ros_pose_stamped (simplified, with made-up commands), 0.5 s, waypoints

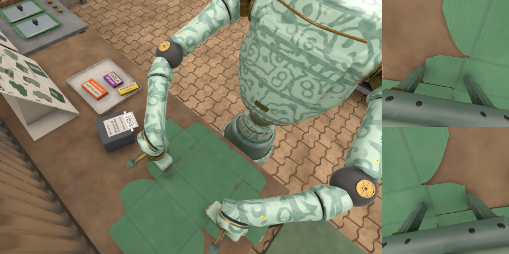R 552 -144 14, 0 3 -100, -1 -100 -3, 86. L 554 145 14, 0 -3 -100, -1 -100 3, 85. Base. Camera 712 98 773, -42 -31 -85, -68 73 7
right_pose: {position: {x: 0.5520, y: -0.1437, z: 0.0136}, orientation: {x: -1.000, y: 0.004, z: 0.001, w: 0.015}}
right_gripper: {position: 0.0858}
left_pose: {position: {x: 0.5544, y: 0.1453, z: 0.0137}, orientation: {x: 1.000, y: -0.004, z: 0.000, w: 0.016}}
left_gripper: {position: 0.0851}
base: {forward: 0.0000, left: 0.0000, turn_left: 0.000}

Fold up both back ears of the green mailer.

right_pose: {position: {x: 0.5518, y: -0.1359, z: 0.0249}, orientation: {x: -0.999, y: 0.004, z: 0.005, w: -0.048}}
right_gripper: {position: 0.0778}
left_pose: {position: {x: 0.5550, y: 0.1380, z: 0.0249}, orientation: {x: 0.999, y: -0.003, z: 0.000, w: -0.052}}
left_gripper: {position: 0.0781}
base: {forward: 0.0001, left: 0.0000, turn_left: 0.000}
